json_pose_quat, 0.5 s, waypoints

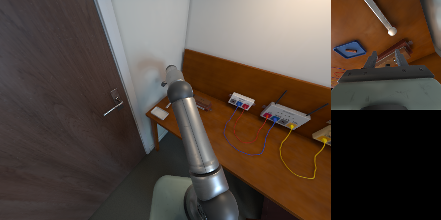R 719 121 867, 12 -29 -95, 94 35 1, 52. Camera 11 158 1458, 66 7 -75, 10 -99 0
{"arm": {"position": [0.719, 0.121, 0.867], "rotation": [0.133, 0.564, 0.810, -0.089], "gripper": 0.052}}

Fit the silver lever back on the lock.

{"arm": {"position": [0.715, 0.167, 0.837], "rotation": [0.211, 0.286, 0.933, -0.061]}}
